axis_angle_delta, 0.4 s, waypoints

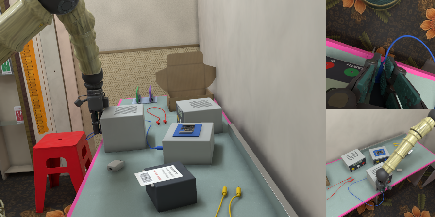R 597 -45 814, 0 0 -100, 37 93 0, 11. Base. Camera 317 -1342 1244, 39 88 -27, 90 -42 -8

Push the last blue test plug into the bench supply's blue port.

position: 0.0 0.0 0.0; rotation: 0.97 -0.24 0.08 0.6; gripper: 2.8
base: 0.0 0.0 0.0
